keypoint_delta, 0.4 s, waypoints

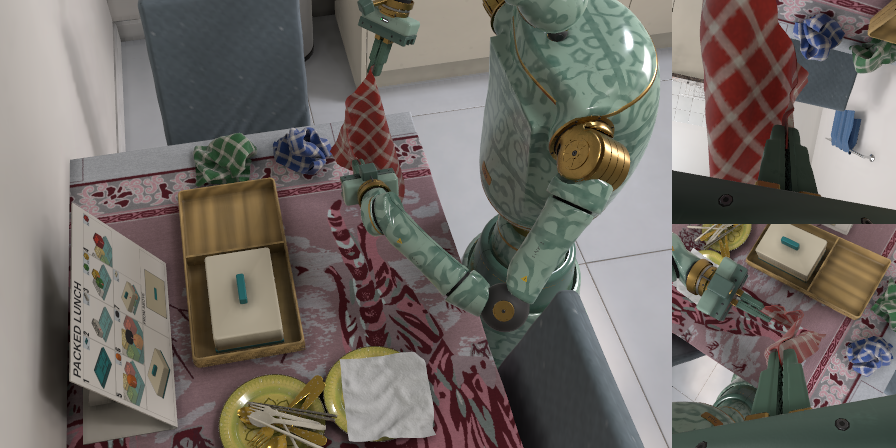R 64 1171 1311, -28 88 -38, -80 0 61, 2. L 31 1352 1208, -21 35 91, -98 -1 -22, 2. Base. Camera 1629, -1 79 61, 100 1 0

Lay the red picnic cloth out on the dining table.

R493544516545500489546500470 L544416462523591444514591441 B500500500
